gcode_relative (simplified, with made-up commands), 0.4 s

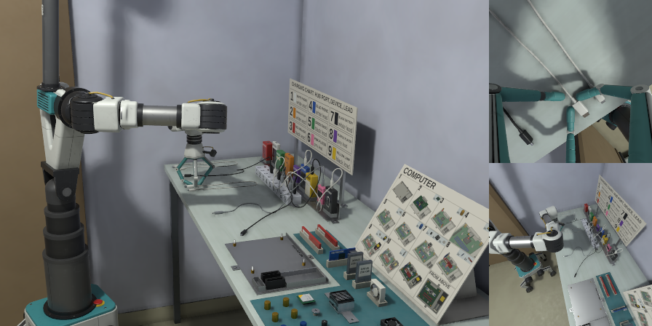R 509 -96 -20, 0 0 -100, -100 0 0, 23, tips 0 -18 167, 15 9 167, -15 9 168. Base. Camera -624 -1906 796, 58 76 -31, 80 -60 1

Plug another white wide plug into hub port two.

G91 G1 X0.0 Y0.0 Z0.0 A0.0 B0.0 C0.0 S8.6
M100 (thumb) 0.0 9.2 -0.2
M100 (index) -6.7 -4.9 0.0
M100 (middle) 8.2 -3.9 0.7
